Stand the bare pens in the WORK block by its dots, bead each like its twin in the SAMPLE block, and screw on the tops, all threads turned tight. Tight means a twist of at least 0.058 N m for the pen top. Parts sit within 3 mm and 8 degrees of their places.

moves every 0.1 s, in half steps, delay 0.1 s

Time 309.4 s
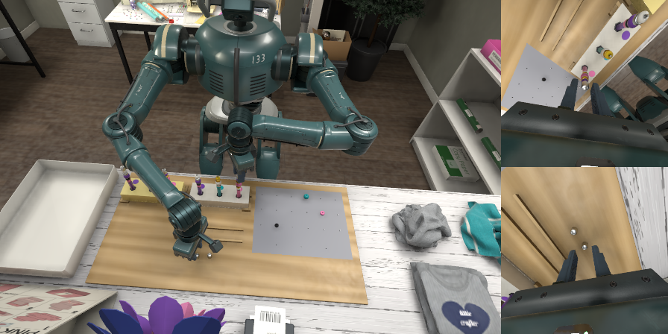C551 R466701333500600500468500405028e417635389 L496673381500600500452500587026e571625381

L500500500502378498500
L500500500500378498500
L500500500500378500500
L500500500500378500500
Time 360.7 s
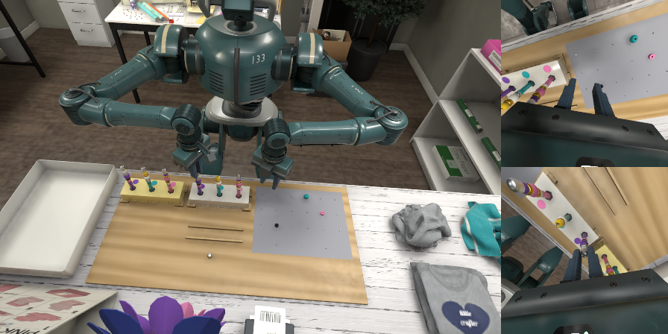C551 R463673384500600500438500421013e390624401 L519680380500600500585500448032e594626392

R500506500500618500500
R500506500500618500500
R500504500500618500500
R500504500500618500504
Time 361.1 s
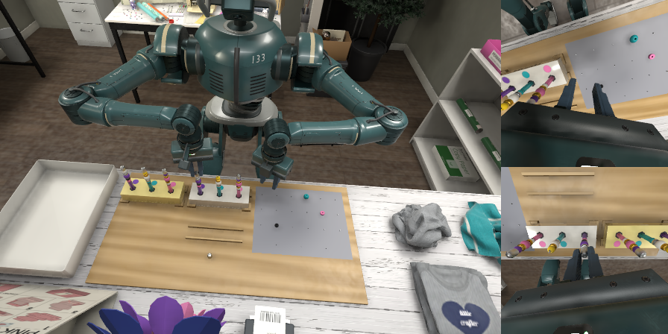C551 R463674384500600500400500495014e390624401 L519680379500600500585500448032e594626392

R500504500500618500500
R500502500500616500500
R500502500502618500500e498494500
R500502500500610500500
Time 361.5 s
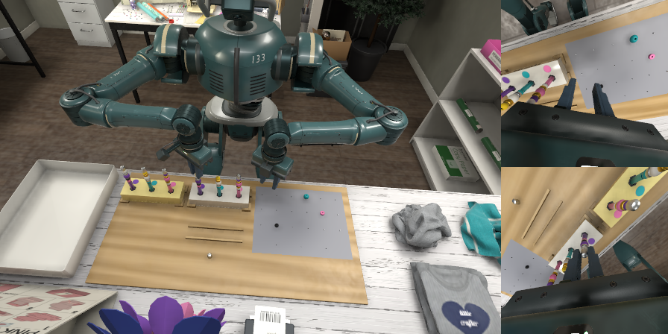C551 R463674384500600500430500572014e390625401 L519680379500600500585500448032e594626392

R500502500500570500500
R500500500500528500500
hold
hold
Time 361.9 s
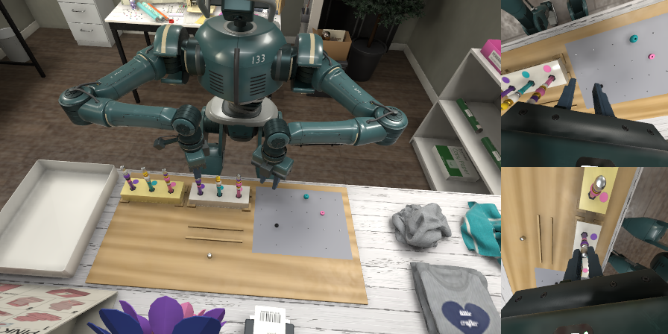C551 R463674384500600500466500594013e390624401 L519680379500600500585500448032e594626392

R500500500500500500519 L500500500500500500496
hold
hold
hold
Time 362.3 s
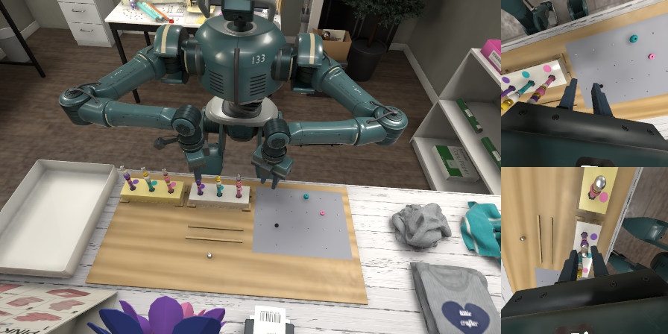C551 R463674384500600500466500594029e390624401 L519680379500600500585500448028e594626392

R498498500 L498502496500496500500
R496478500 L483506481500482500500
R490458497 L466510464500462500500
R465456486 L448514445500442500500
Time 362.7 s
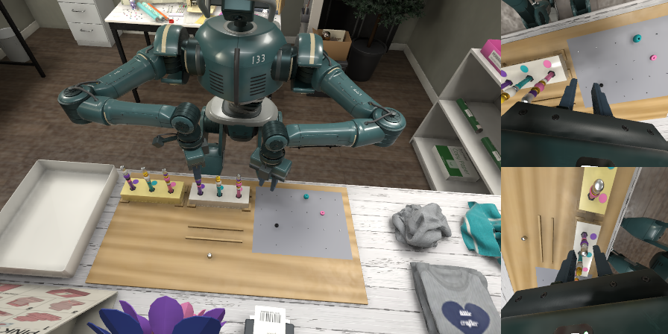C551 R462671384500600500466500594032e390623401 L517681377500600500590500456028e592626391

R436468476 L436518432500430500500e428504464
R408486468 L429522426500424500500
R391504463 L429524424500422500500
R385520459 L431526426500422500500
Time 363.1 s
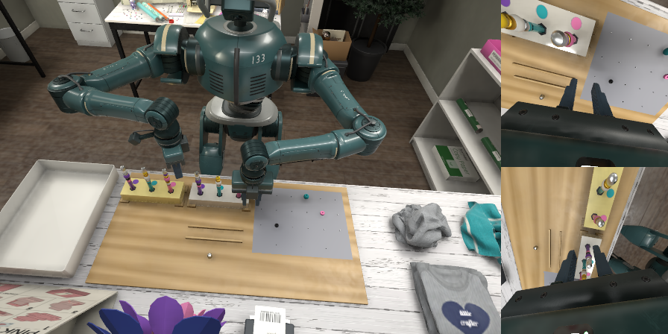C551 R447665379500600500466500594032e382620408 L504685363500600500600500506028e578628384

R385528459 L429526424500420500500
R387538459 L429528424498420500500
R393544463 L429530424498420500500
R416548471 L431536426498422502500
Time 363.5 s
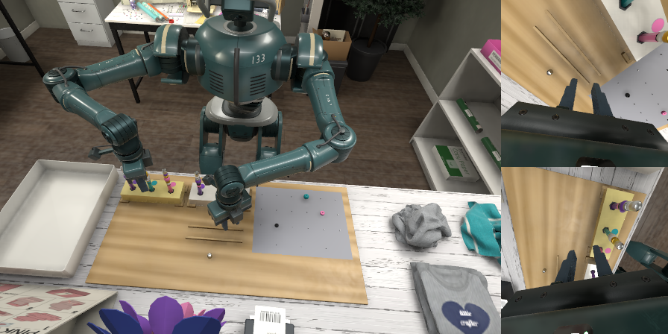C551 R421673369501600501466500594032e370624424 L488691345501600501576499565028e554632379

R443544480 L435540430498424502500
R471528490 L448542443498434500500
L463540458498448500500
R500502500 L481528477498468500500
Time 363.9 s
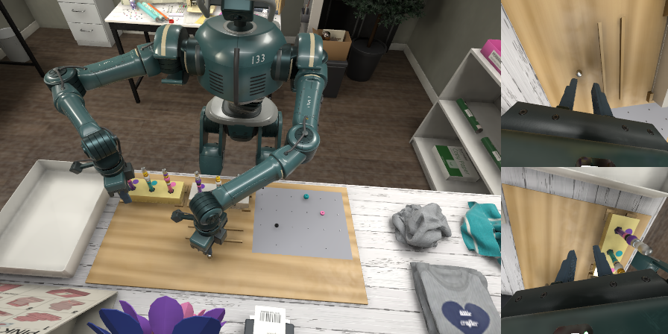C551 R413679366501600500466500594032e368626427 L477699334500600501541499591028e537635381

L493512490498486500500
hold
L500502500
hold
hold
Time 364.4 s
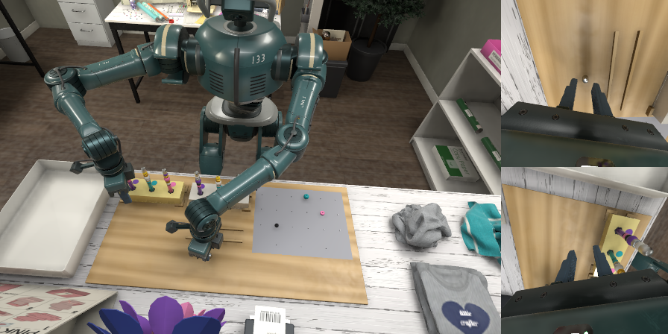C551 R413680366500600500466500594032e368626427 L476701332500600500531500595028e530636383

hold
L502518502
L502534504
L500540502500502502500
L498532500
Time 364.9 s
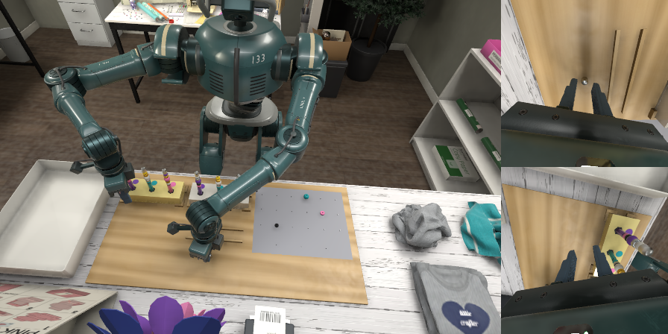C551 R413680366500600500466500594032e368626427 L476705333500600500531500595028e530638383

L500518500500500500500
L500506500
hold
hold
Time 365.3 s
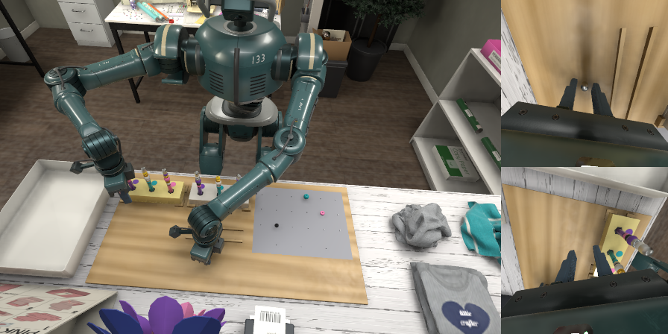C551 R413680366500600500466500594032e368626427 L476709333500600500532500595028e529640384

L500500500500500500481
hold
hold
hold
hold
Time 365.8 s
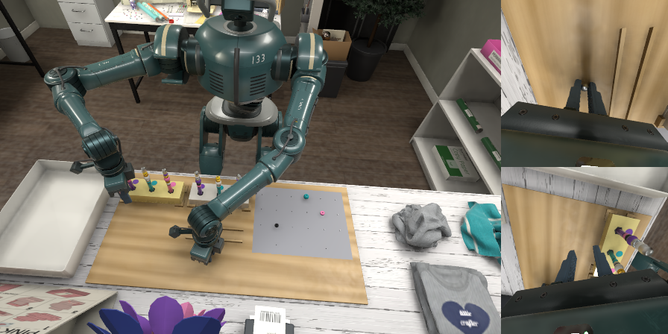C551 R413680366500600500466500594032e368626427 L476709333500600500532500595014e529640384

hold
L500488502500496500496
L500470506500490500504
L501448520500474500500
L505434544502452500500
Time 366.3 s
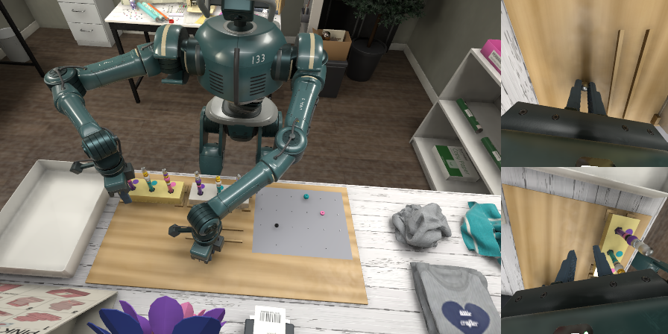C551 R413680366500600500466500594032e368626427 L476707333500600500528500596013e531639383

L506426564502436500500
L509426578502426500500
L507426584502424500500
L508428588502422500500
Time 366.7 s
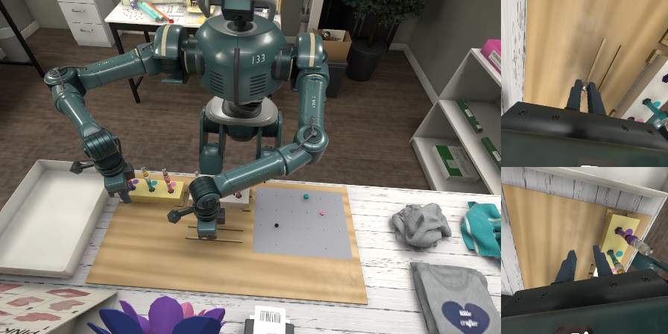C551 R413680366500600500466500594032e368626427 L477692345500600500487500599013e544633380

L508430588502422500500
L508432590502422500500
L508436592502422500500
L508440594504422500500
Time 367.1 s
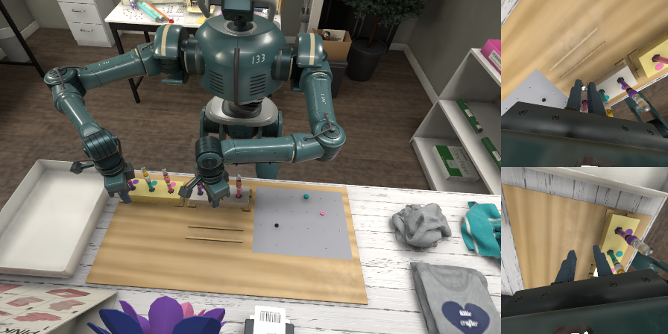C551 R413680366500600500466500594032e368626427 L478677363500600499436500577013e552629379

L507454584504432500500e508476499
L504474566502448498500e504472498
Re500500500 L503492544502466498500e500482498
L501502520502484500500
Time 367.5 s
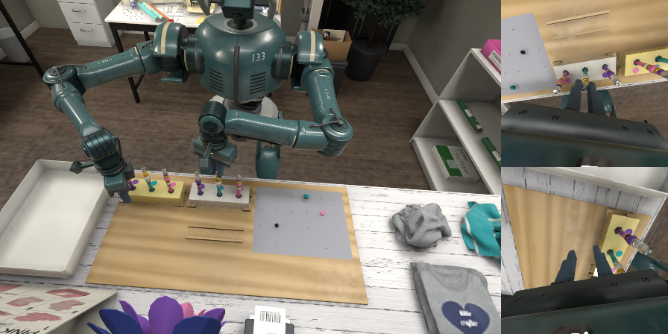C551 R413679366500600500466500594032e368625427 L480667380500600499408500539013e554624379

hold
L500502500500498500500
hold
hold
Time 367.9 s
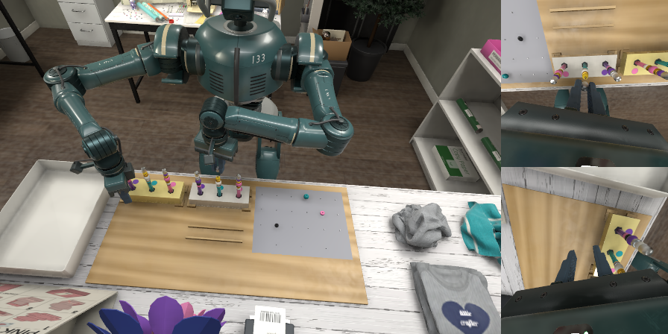C551 R413679366500600500466500594032e368625427 L480668383500600500405500532013e554623379

hold
hold
L498516498
L496532498
L496530498
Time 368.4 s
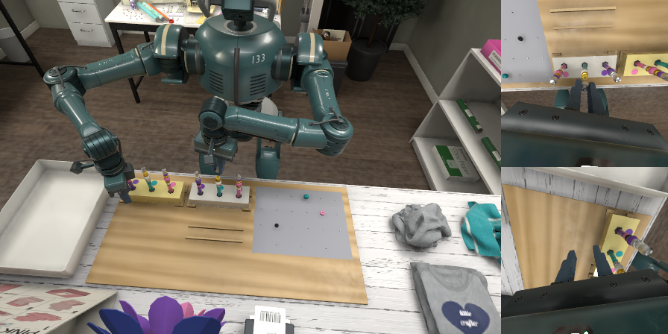C551 R413680366500600500466500594032e368625427 L480669383500600500405500532013e554624379

L498518500
L500512500
L500510500500508500500
L500506500500548500500
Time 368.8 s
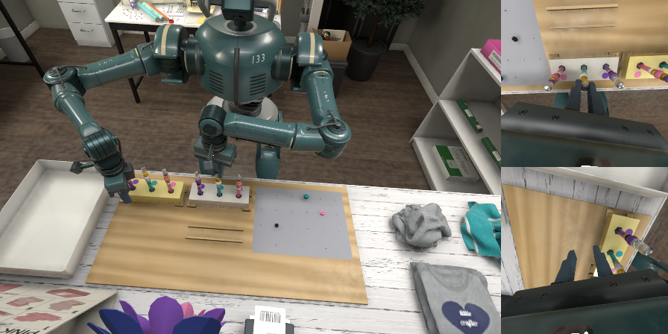C551 R413680367500600500466500594032e368625427 L479674382500600500405500532013e554626379

L500504498500590500500
L500504498500612502500
L500504500500618502500
L502504500500618500500
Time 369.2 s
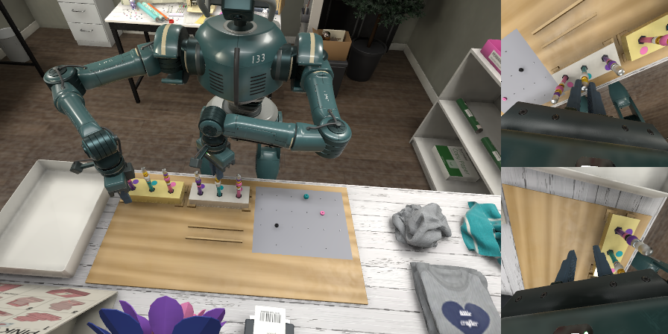C551 R413680367500600500466500594032e368625427 L479674382499600500443500582013e554626379

L502504500500618500500
L500504500498620500500
L500504500498620500500
L500504500498620500500
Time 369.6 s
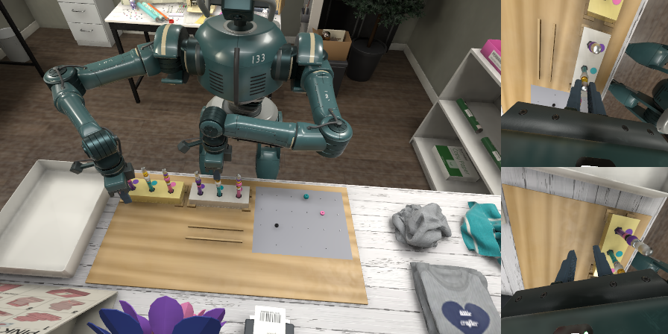C551 R413680367500600500466500594032e368625427 L479674382500600500524500597013e554625379

L502504500500620500500
L502504500500620500500
L500504498498618500500
L500504500498620500500
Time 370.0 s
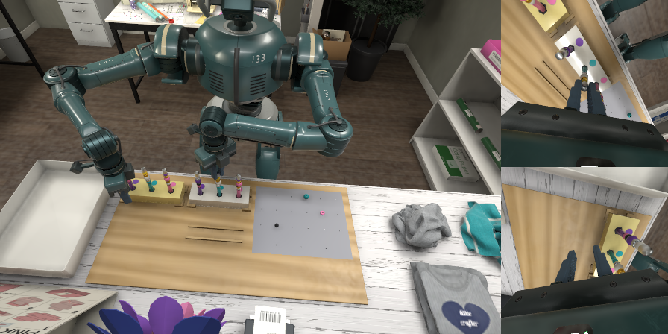C551 R413680367500600500466500594032e368625427 L479674382500600500584500554013e554624379

L500504500500620500500
L502504500500618500500
L502504500498618500500
L500504500498618500500
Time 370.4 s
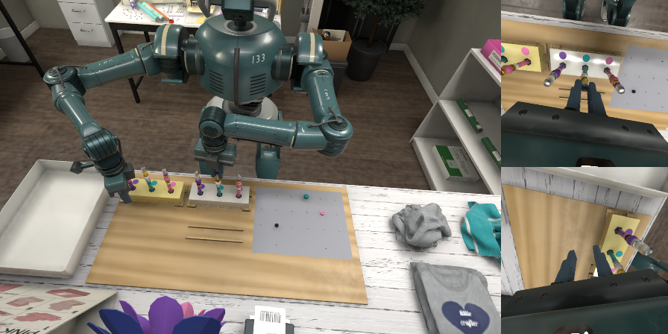C551 R413680367500600500466500594032e368625427 L479674382500600500596500472013e554624379

L500504500500620500500
L500504500500620500500
L502504500498612500500
L502504500498572500500
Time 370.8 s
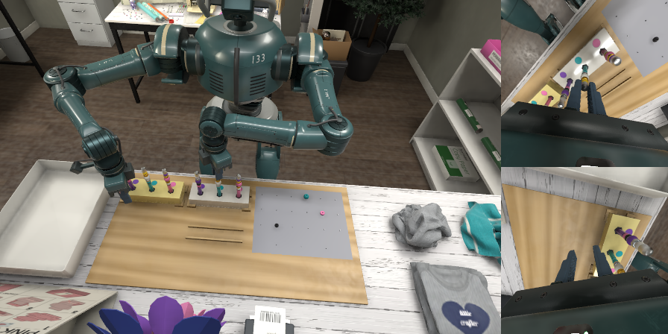C551 R413680367500600500466500594032e368625427 L479674382500600500542501409013e554623379

hold
hold
hold
L500504500500500500512
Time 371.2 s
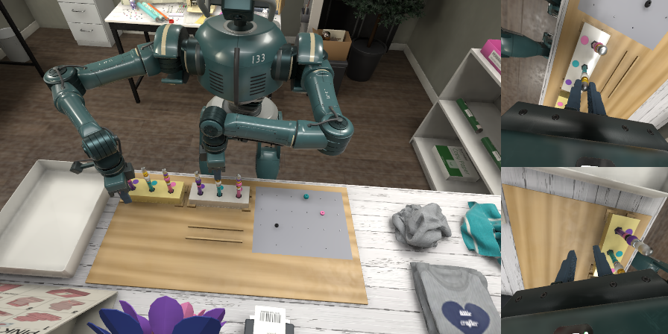C551 R413679367500600500466500594032e368625427 L479674382499600500512500401013e555623379

hold
hold
hold
L500498500500474500500
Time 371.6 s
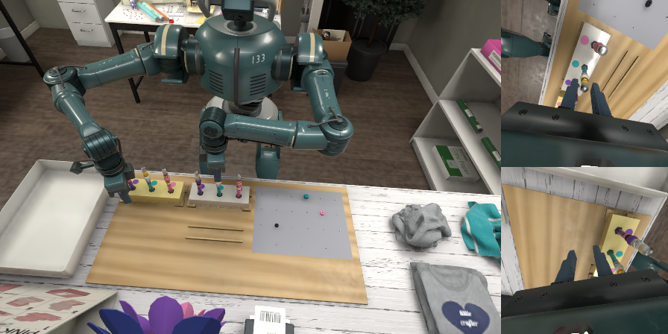C551 R413680366500600500466500594032e368625427 L479674382499600500512500401025e555623379

L500496498502426498500
L500496498502392498500
L500498500500380500500
L500498502500378500500
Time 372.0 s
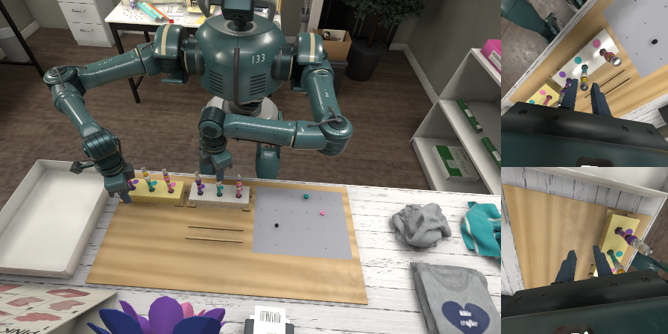C551 R413680366500600500466500594032e368625427 L479674382500600500571500429025e554623379

L500500500502376500500
L500500500502376500500
L500500500500378500500
L502500500500378500500
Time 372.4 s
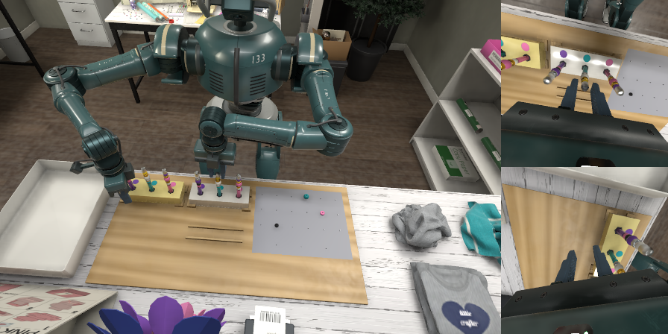C551 R413680366500600500466500594032e368625427 L479674382500600500600500500025e554624379

L502500500502378500500
L500500500502376500500
L500500500502374500500
L500500500500376498500
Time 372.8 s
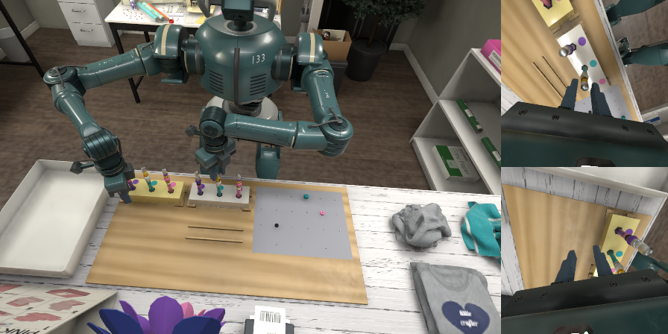C551 R413680366500600500466500594032e368625427 L479674382500600500554500584025e555624379

L500500500500376498500
L498500500500378500500
L500500500500376500500
L500500500502376500500
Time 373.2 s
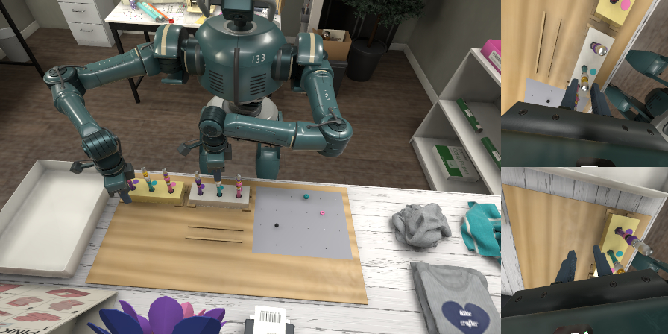C551 R413680366500600500466500594032e368625427 L479674382500600500468500595025e554625379

L500500500502376500500
L500500500500378500500
L500500500500378500500
L500500500500378500500
